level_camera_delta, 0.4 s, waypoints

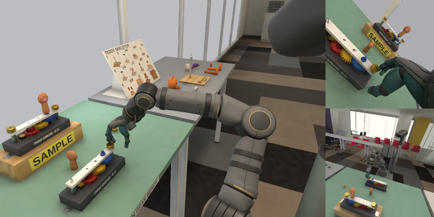R -149 456 662, 0 100 1, -91 0 43, 46, tips 13 11 105, 19 72 106, 5 66 105. Base. Camera 548, 0 44 90, 100 0 0

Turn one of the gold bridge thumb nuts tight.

R511500493500500500493t500500500i501486499m500501500 B500500500
